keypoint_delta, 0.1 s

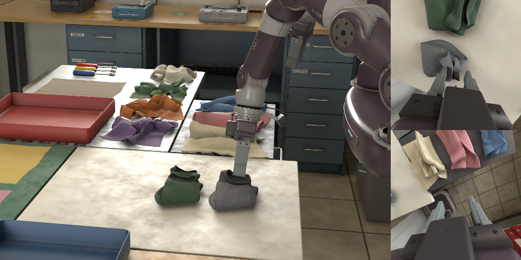R 291 417 1726, -16 99 5, 37 1 93, 58. L 117 604 1372, -12 96 -27, 9 28 96, 43. Base. Camera 1456, 1 34 94, 100 -2 0

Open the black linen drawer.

L499482496503500513502503503 B500500500
